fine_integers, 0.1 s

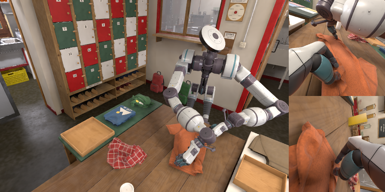R 949 -51 26, -10 -64 -76, 99 -14 -2, 5, tips 17 41 152, 24 78 154, 8 54 90. L 640 77 42, -10 -75 -65, -99 13 1, 6, tips 17 -39 152, 24 -78 155, 9 -55 89. Base. Camera 1667 4 902, -80 -32 -51, -38 92 2
94900,-5099,2592,19561,17081,-7322,455,1716,4091,15202,2355,7760,15443,848,5411,8990,63982,7727,4160,15779,-17926,7213,645,1706,-3946,15238,2351,-7808,15549,862,-5453,8887,0,0,0

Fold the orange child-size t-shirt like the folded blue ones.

94973,-4888,2599,19559,17081,-7318,2064,2105,2915,15294,2235,8641,15477,845,5446,9172,64014,7759,4180,15785,-17940,7204,2111,2121,-2882,15296,2250,-8692,15463,858,-5470,9201,-9,-7,1
